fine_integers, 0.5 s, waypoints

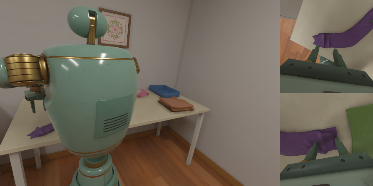R 549 -35 16, -5 2 -100, 95 -30 -5, 55. L 362 164 145, 1 0 -100, 8 -100 0, 45. Base. Camera -566 320 564, 64 -70 -31, -71 -70 11
54927,-3466,1627,-24989,-18306,389,5457,36188,16442,14495,31391,1203,215,4522,0,0,0

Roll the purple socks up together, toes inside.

54509,-3358,1355,-24918,-18257,542,3870,36242,16444,14488,31391,1202,209,4522,4,12,1
